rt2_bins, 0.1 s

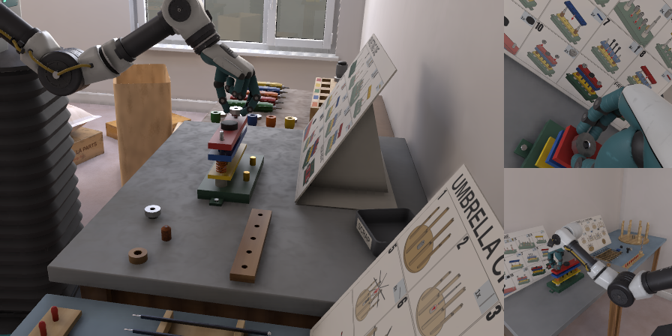R 655 -294 934, 0 0 -100, 99 -17 0, 21, tips 15 29 124, 24 65 125, 6 66 125, -10 42 56, -22 41 51. Base. Camera 675 -1300 1232, 2 92 -40, 100 -1 3

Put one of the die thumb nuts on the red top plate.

0 128 128 128 128 128 128 182 128 126 128 128 130 128 128 130 128 128 128 128 128 128 128 128 128 128
